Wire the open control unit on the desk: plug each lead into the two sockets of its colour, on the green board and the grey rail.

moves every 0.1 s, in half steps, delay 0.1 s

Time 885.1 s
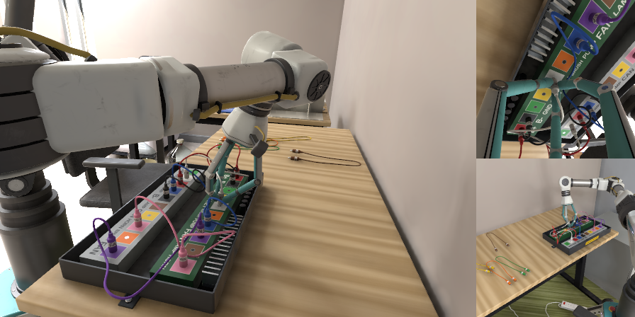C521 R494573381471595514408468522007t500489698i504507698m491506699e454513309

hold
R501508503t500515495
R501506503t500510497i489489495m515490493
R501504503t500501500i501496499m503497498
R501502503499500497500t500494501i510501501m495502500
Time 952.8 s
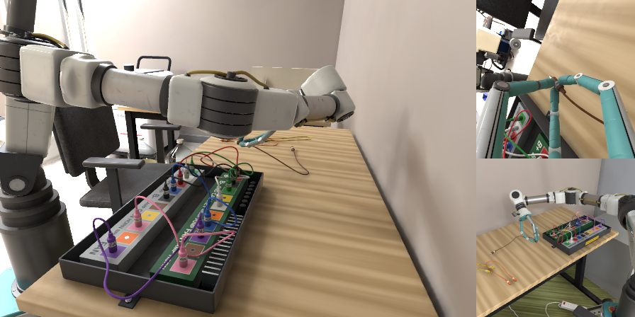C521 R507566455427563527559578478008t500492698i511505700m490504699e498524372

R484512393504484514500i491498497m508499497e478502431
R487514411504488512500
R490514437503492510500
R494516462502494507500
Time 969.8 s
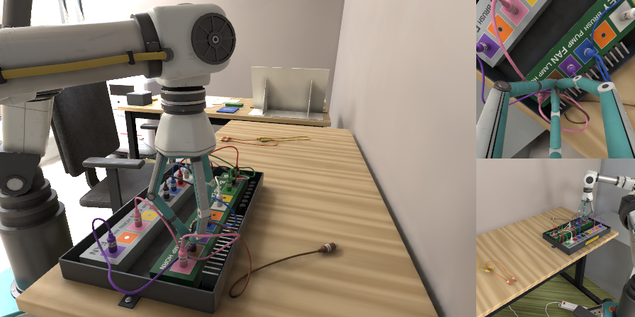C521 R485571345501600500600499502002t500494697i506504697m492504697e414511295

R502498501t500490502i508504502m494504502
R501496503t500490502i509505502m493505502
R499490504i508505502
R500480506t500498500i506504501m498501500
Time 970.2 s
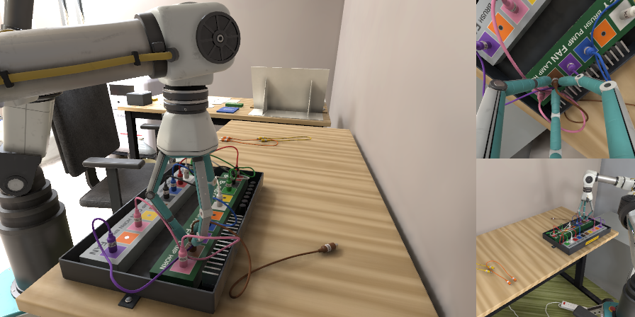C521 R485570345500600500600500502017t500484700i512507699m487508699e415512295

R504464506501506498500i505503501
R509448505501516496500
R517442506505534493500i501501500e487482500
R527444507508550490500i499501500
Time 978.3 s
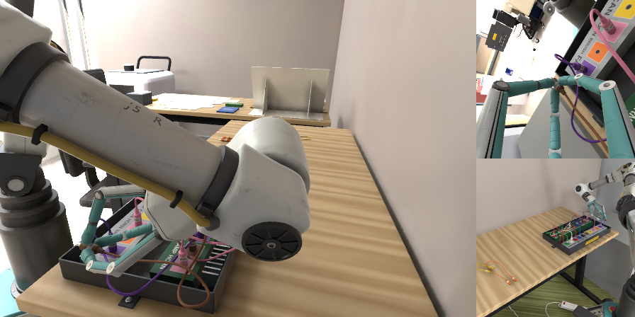C521 R451567333418553520552585487009t500491698i511505699m489505699e434488303

R501528503i494499499
R501526503i497500499m503499499
R501522503i499500500m501500500
R501518503t500499500i500500499m501500500
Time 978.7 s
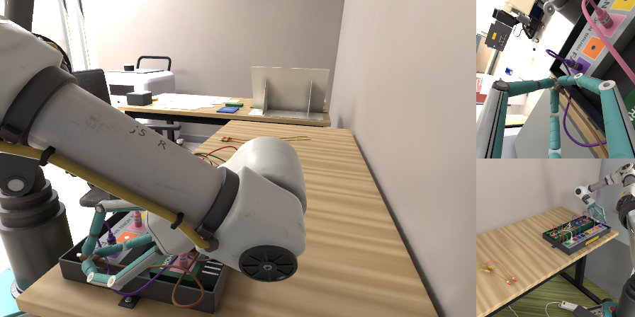C521 R451572333418553520551585487009t500491698i511504699m489505699e435490303

R501514504t500499500m501500500
R501512503t500499500i499500500m501500500
Rt500501500
Rt500500501i498502500m503500499
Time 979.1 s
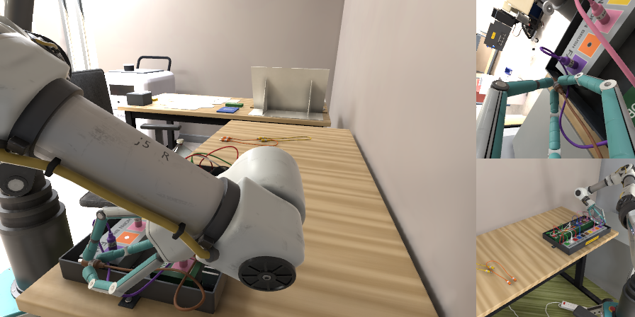C521 R451575333418553520551585487011t500489698i512504698m488505699e436491303

Rt500504499i494500498m507498498
hold
Ri495499499
hold
hold
R501502503
hold
hold
hold
R501502503
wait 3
Rm506498498
R499504502t500502500i497500499m504499499
R499506504t500499500i500502500m501501500
Rt500496501i502503501m498503501
Rt500499500i499502500m501501500
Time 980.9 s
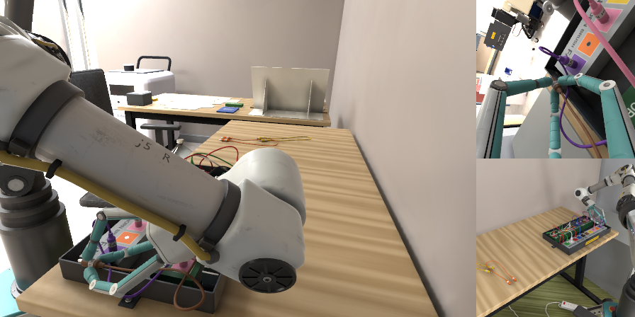C521 R451575333418553520551585487012t500487699i511504698m489505699e436491303

Rt500505499i494499499m507497498
hold
hold
hold
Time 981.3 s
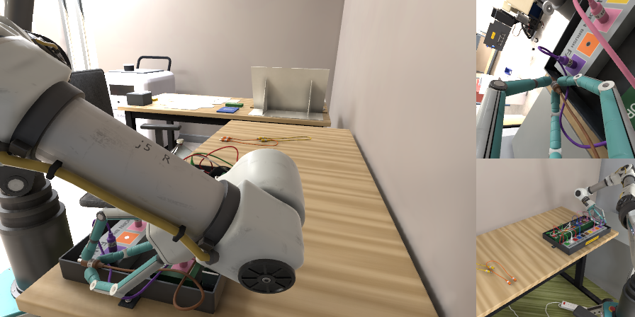C521 R451575333418553520551585487011t500486699i510504699m490506699e436491303

hold
R501494503t500507498i493497497m508495497
R501482503t500512496i487494495m514492494
R501458509492504499500t500513495i485493494m516491493
R502436518480508497500t500513496i484492494m517490493
R505414534462518493500t500513496i483491493m518489492e465434509
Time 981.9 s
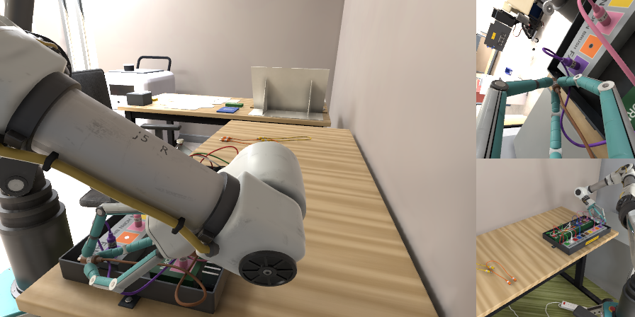C521 R451572333418553520551585486009t500489698i509504698m491506699e435489303

R507402547444528491500t500514495i482490492m519488491e469394527
R511404561429540486500t500515494i481490491m521487490e478348558
R511414572419548482500e482340576
R513438579418554480500e482362576
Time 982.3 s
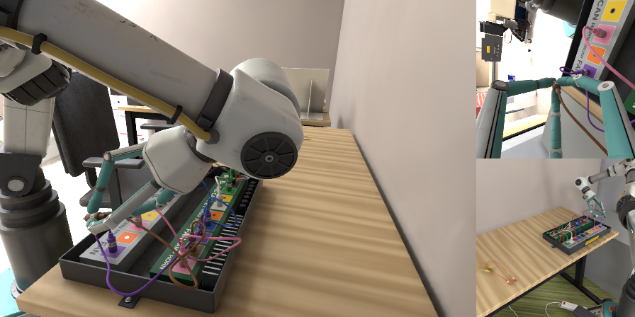C521 R452556339424563514551572453008t500490698i509504698m491506699e431472307

R513460579419558478500i480489491e478400562
R512480576423564473500e477424553
R512492574424566469500e477458528
R512498576427568466500e482490502
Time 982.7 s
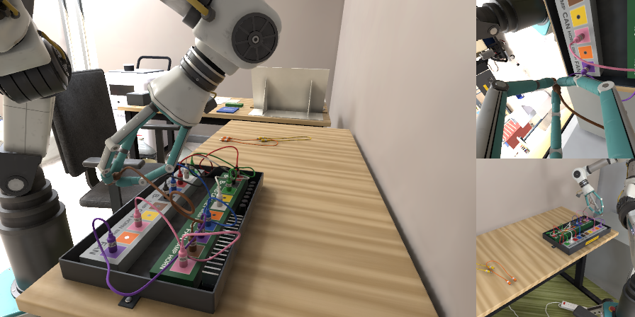C521 R455548352437577501534529411008t500490698i509504698m491506699e429451321

R510500575432570464500e492512487
R510502574435574461500e499506496
R510504574440574458500e514502503
R510518574445572457500e528492518
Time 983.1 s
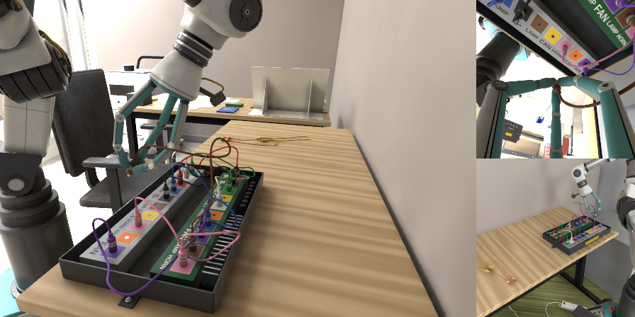C521 R458548365453588488494483402008t500490698i509504698m491506699e430450322

R510534569453566458500e541492527
R507556558463556466500e551496530
R508570545474544472500e557512520
R505572529485528482500e549520511
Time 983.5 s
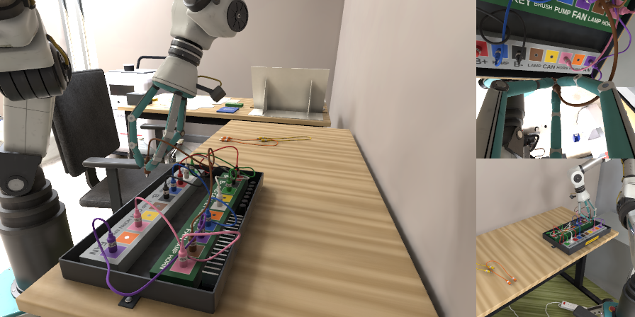C521 R461554376469592475450462423008t500490698i509504698m491506699e440448329

R504564518493516489500e535520504
R501548509e518516498
R500534506e505512491
Re496508488
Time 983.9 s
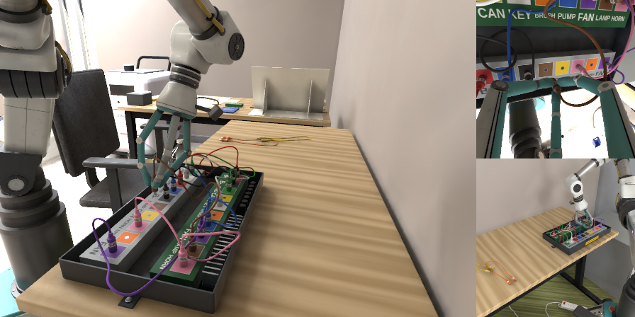C521 R461565379473592472437461433008t500490698i509504698m491506699e450450333

R501508503
hold
hold
R503508503499500497500
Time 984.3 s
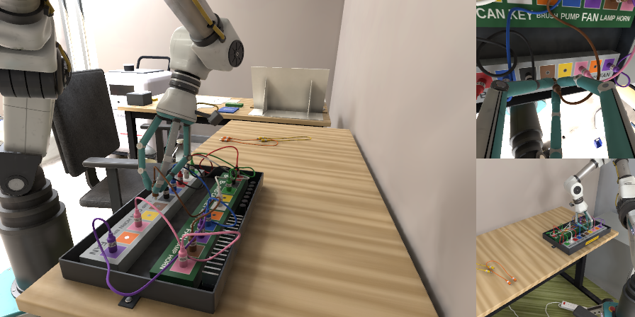C521 R461567379473592473437462433008t500490698i509504698m491506699e452451333

R503514503499500496500
R505518504501500496500
R505520504501500496500
R503520503
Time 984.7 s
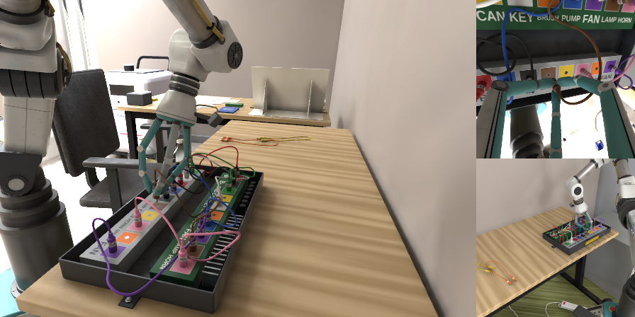C521 R462569379475593473436463433008t500490698i509504698m491506699e452451333

R501518503501500498500
R499514504
R497512503
R500508500
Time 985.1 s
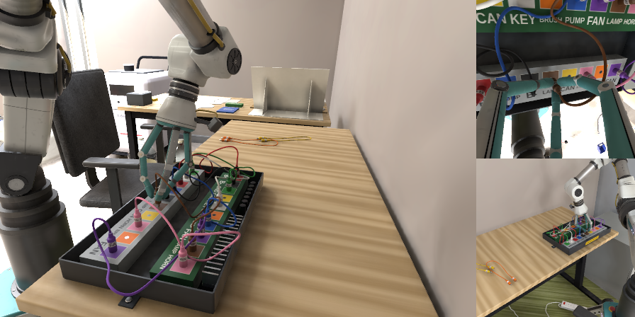C521 R462572379476594474435465433008t500490698i509504698m491506699e453452333

R504508499
R508508503
R506508506
R503508510
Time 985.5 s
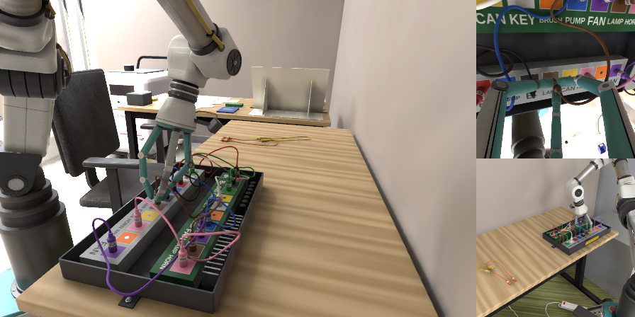C521 R462572379476594474435465432007t500491697i509504698m491507699e453453332

R499506508
R497506503
R496508499
R498508499
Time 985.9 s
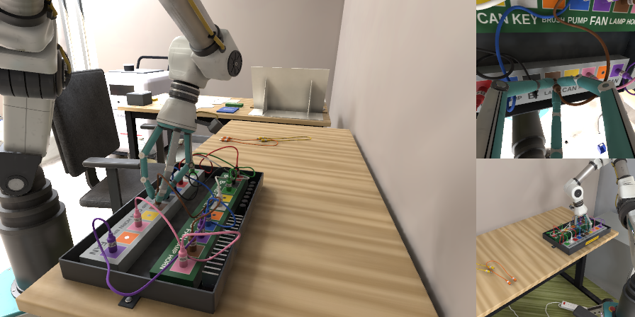C521 R462572380476594474435465433007t500491697i509504698m491507698e454453333

R504510501
hold
hold
R501508503
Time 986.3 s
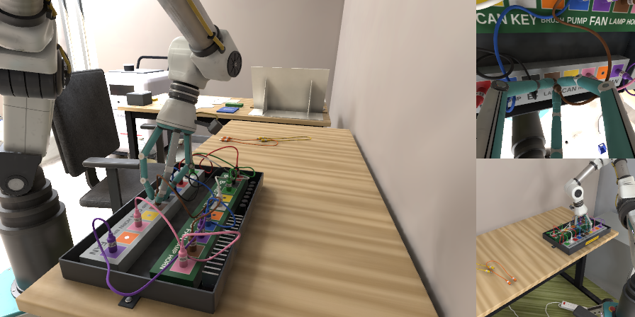C521 R462573379476594474435465433007t500491697i509504698m492507698e454453333

hold
hold
R501508504
R501510504
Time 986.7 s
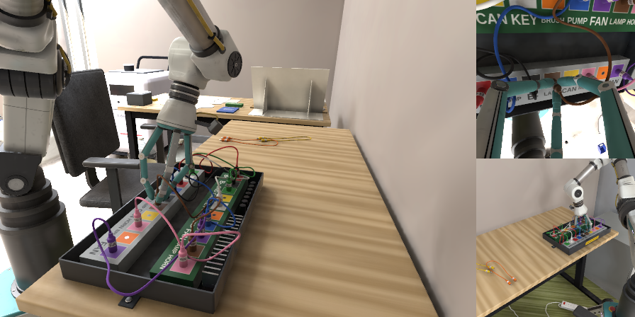C521 R462573380476594474435465433007t500491697i509504698m492507698e454453333

hold
R499512502
R500512500
R503514499
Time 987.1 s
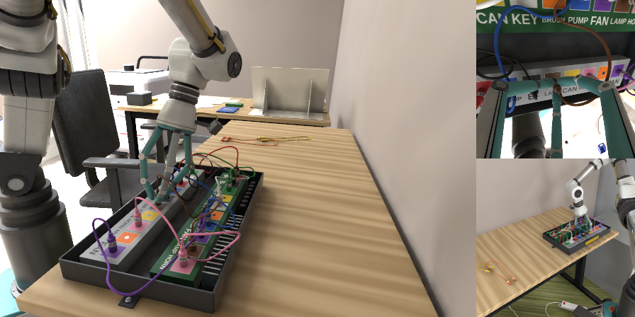C521 R462573380476594474435465433007t500491697i509504698m492507698e455453333

R504516501
R503518503
hold
hold
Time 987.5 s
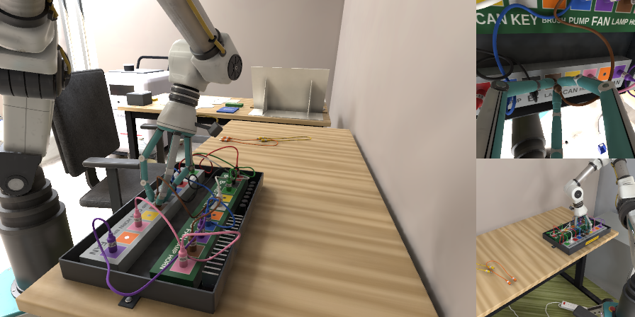C521 R462574380476594474435465433007t500491697i509505698m492508698e455454333

hold
R501514503
R501518503
hold
R502514501i480489491
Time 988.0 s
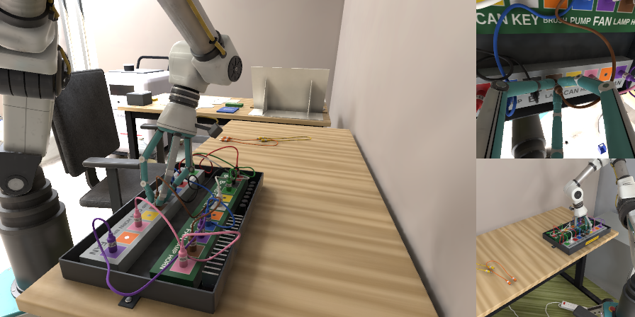C521 R462575380476594474435465433007t500493696i509505698m492509698e456454334

R502506501t500506499i486492494m514488494
R502498501t500497502i497498499m502494499
R502496501t500491503i505503501m495499501
R501494503t500491502i506504501m494500500
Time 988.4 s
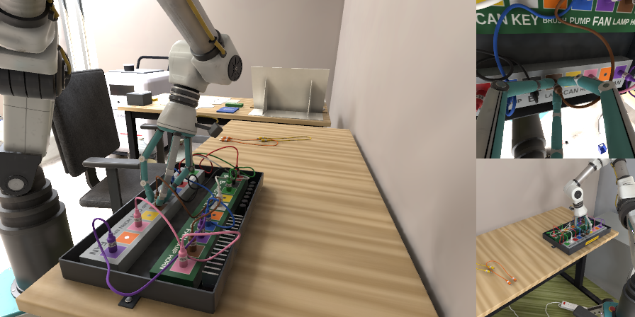C521 R462574380476594474435465433010t500490698i510505699m490508699e455454333

R501490503t500492502i507505501m495501500
R501482503t500495501i503502500
R504464501501494503500m499500500
R505446498507488505500t500501500i499499500
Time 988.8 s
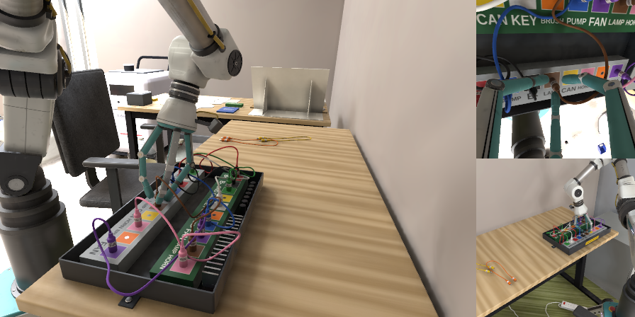C521 R463571379476594474435465432024t500480700i516509699m484509699e454453333

R512430491514474509500m501500500
R517426483521458512500
R523434472530442517500
R526448467536430519500e433570417
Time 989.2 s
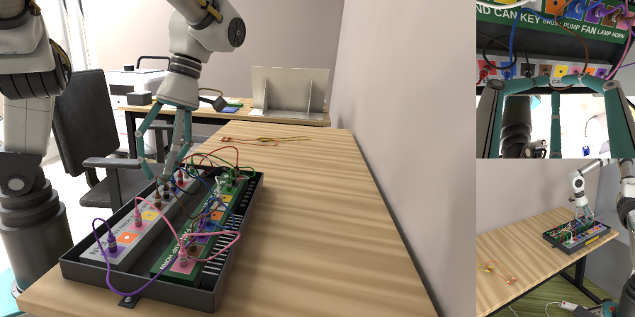C521 R465559377476595479451470418022t500482700i515508699m485509699e444454324

R529468466540424518500e445578426
R531482466540422514500e453574439
R531488466540422512500e457568447
R530490464541422510500e459558458
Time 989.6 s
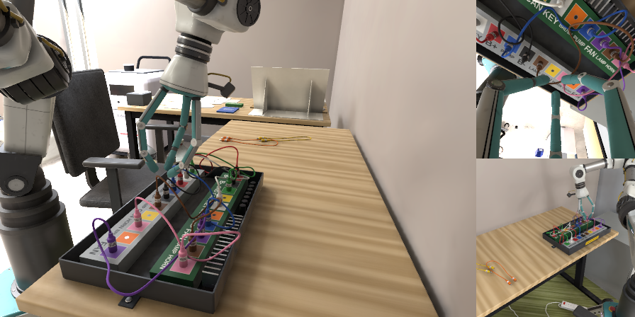C521 R469553371473596492497491400022t500482700i515508699m485509699e436468311

R531492464542422506500e459548465
R531492464543422504500e461540472
R531492464544422501500
R529492466543422498500
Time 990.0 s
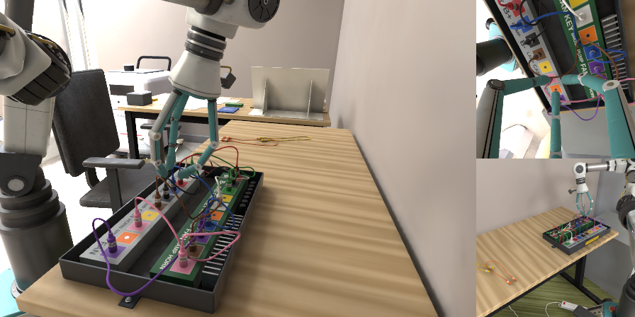C521 R474551365470595505544518412022t500482700i515508699m485509699e431479305

R528494468540428495500
R523494472535438495500
R518496479527454497500
R513498488518468498500
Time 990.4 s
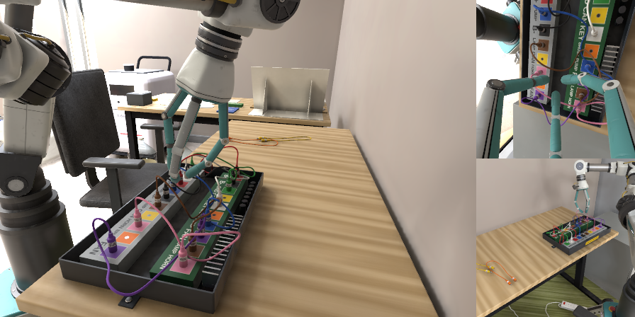C521 R479549359468594516576535445022t500482700i515508699m485509699e428485302

hold
R504500501503494499500
hold
hold
R505504517
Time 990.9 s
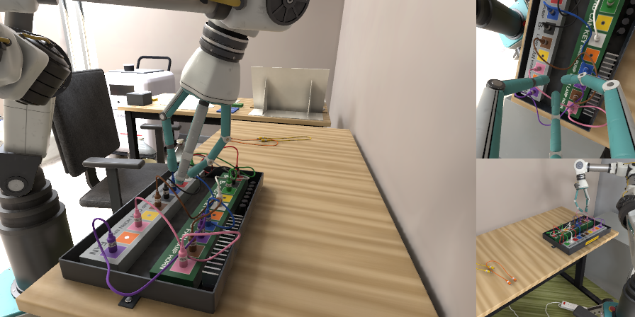C521 R480549358467593518581537455022t500482700i515508699m485509699e428487301

R507506534499498502500
R512512563501496504500
R515516590502496505500
R521520615502496507500
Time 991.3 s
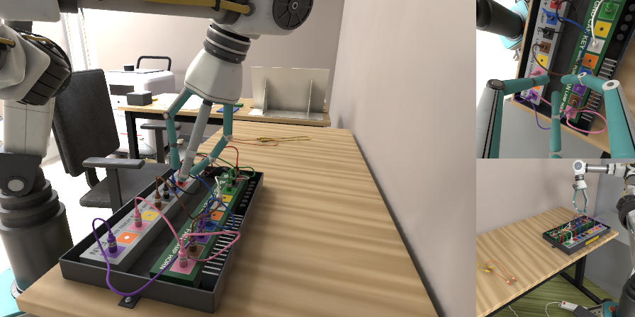C521 R481549363466593517581538456022t500482700i515508699m485509699e433489302

R523522633502494507500
R525524642504494508500
R525524646504494508500e628642583
R523522648503496510500e616612598
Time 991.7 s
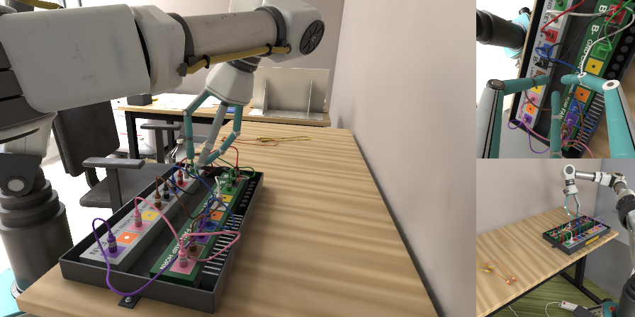C521 R484553385462591517581542459022t500482700i515508699m485509699e455510310

R525522648503494510500e599564598
R523522646504494508500e582528592
R523524646504494508500e574506591
R523524646504496508500e567502593
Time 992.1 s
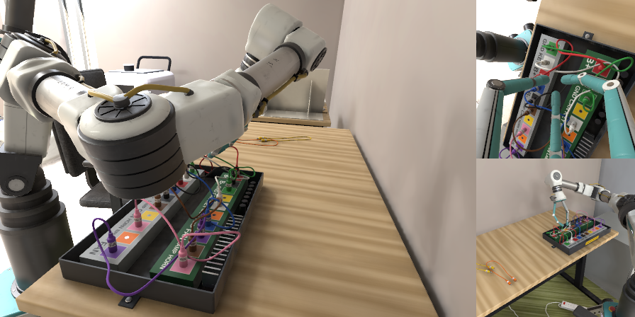C521 R488556411456588518580547463022t500482700i515508699m485509699e477526330

R524526644504496508500e561500598
R524524644504496506500e555504604
R524524644504496506500e547508608
R524524644506496506500t500501500e542500610
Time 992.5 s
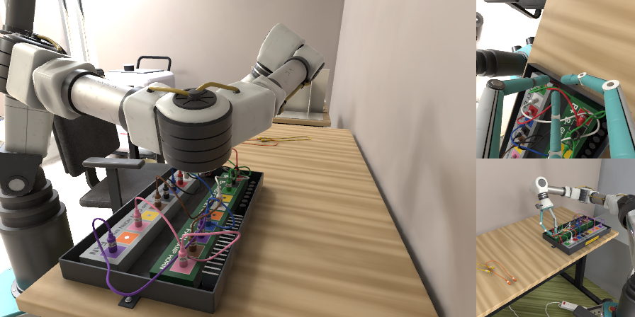C521 R492560437451585518578552466022t500482700i515508699m485509699e490527350

R524526644506496508500e535498612
R524524644506496508500
R522526643504496506500
R524524644504496506500
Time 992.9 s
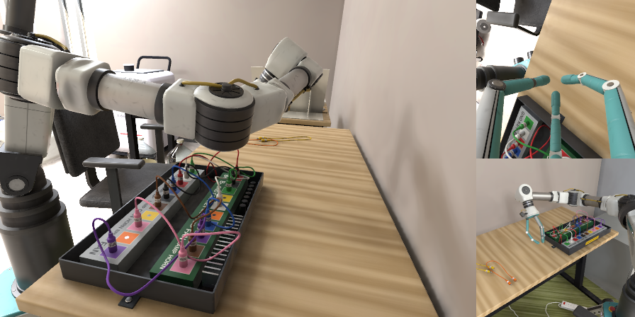C521 R496564463445582518576557470022t500483700i515508699m485509699e497528374

R522524643504496506500
R524526644504496506500
R525526642504496506500
R522524631504496506500
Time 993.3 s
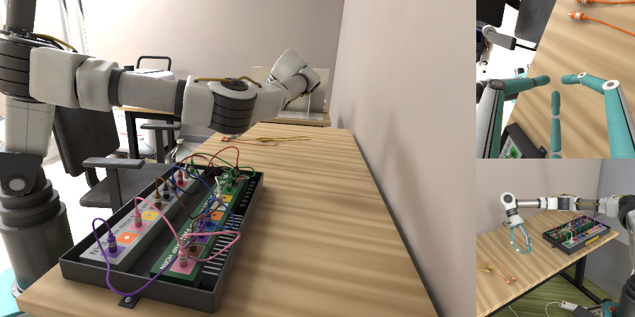C521 R500568489441579518574562474022t500483700i515508699m485509699e499528401

R519522615504496506500
R515516586
R511512559
R508506530503500499500
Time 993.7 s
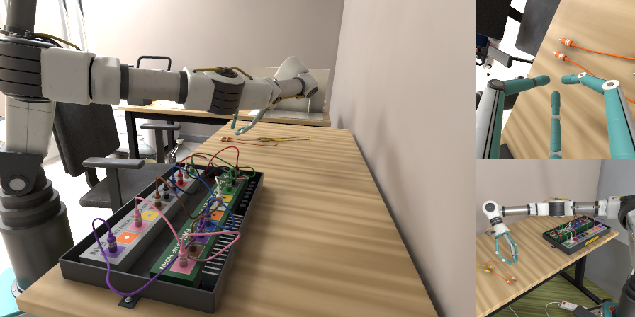C521 R502571510437576518572566477022t500483700i515508699m485509699e492525429

hold
hold
hold
R503504503
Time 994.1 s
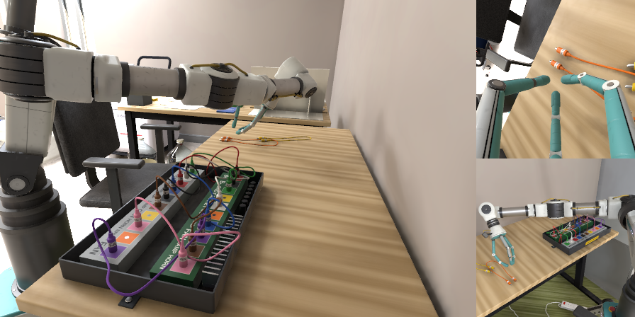C521 R503571513437576519572565478022t500483700i515508699m485509699e490523434

R502506505
R497508508499500502500
R491514514
R478522522500500506500
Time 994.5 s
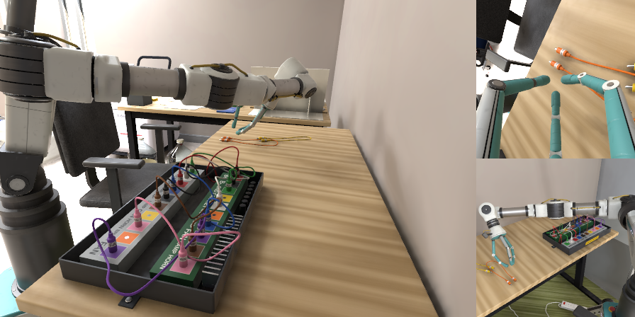C521 R503572513437575519572566478022t500483700i515508699m485509699e490523434

R469530529502500507500
R461538533501500509500
R462542531502500507500
R466542524502500507500
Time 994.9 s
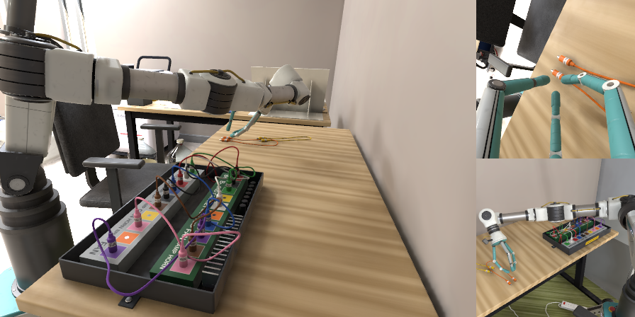C521 R496577518434573519569569479022t500483700i515508699m485509699e488527436

R476538519
R485528512
R493520508
R499514504
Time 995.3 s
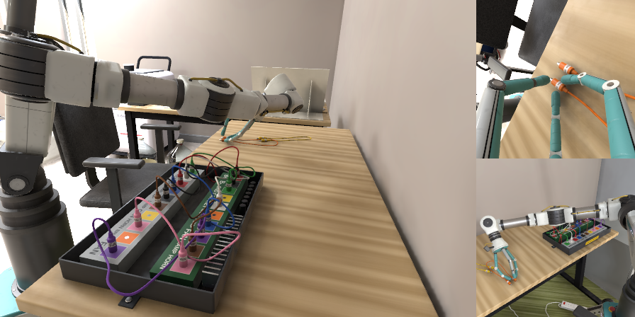C521 R492582521432571520568571479022t500483700i515508699m485509699e487532437

R501514503t500504500i498499500m502499500
R503514503t500506500i496498500m504497500
R503512503i496498500
Ri496499500m504499500
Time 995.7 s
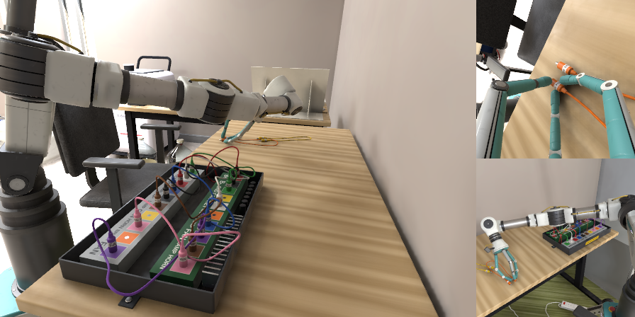C521 R492584521432571520568571479014t500488700i512506699m487506699e487533436

R501508504t500504498i495499498m505499498
R501502504t500506498i494498498m506498498
R501496504
R501488503t500504499m506498498
R501482503t500502499i494498498m507498498
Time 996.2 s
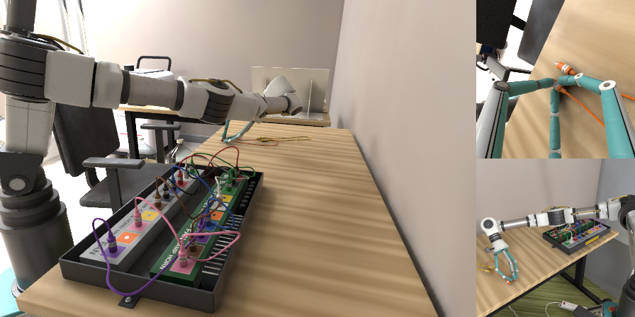C521 R492583521432571520568571479009t500491699i511505699m489505699e487533437

R500470494499500502500
R498460482
R496448458501498504500t500501500i493499498
R491444435502498505500t500501500
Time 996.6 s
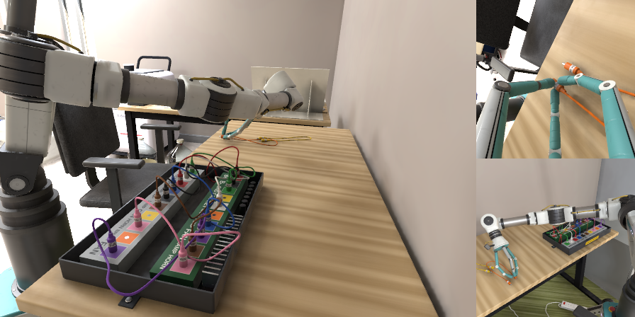C521 R491578519432571520567571479008t500492698i511505699m489505699e488531434

R484450412502498507500t500501500
R479462395501498509500
R478476386500498511500t500500499
R478486382502498511500t500500499m508498498
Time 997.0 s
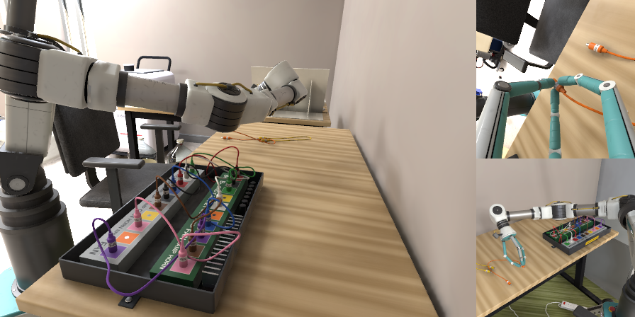C521 R488568505430568520565573481008t500492698i511505699m489505699e495534415

R476496379502498511500t500500501i493499498
R475500377502496511500t500500501
R475504377502496511500m507499497
R475504377500496511500i493500498e485516374
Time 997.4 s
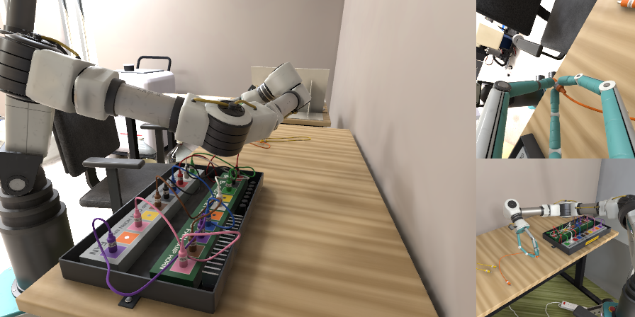C521 R484566482426564521561577483009t500492699i511505699m489505699e496540392

R475504377500496511500e478508374
R476502379500496511500
R478506382502498511500m508499498
R478508386502498511500
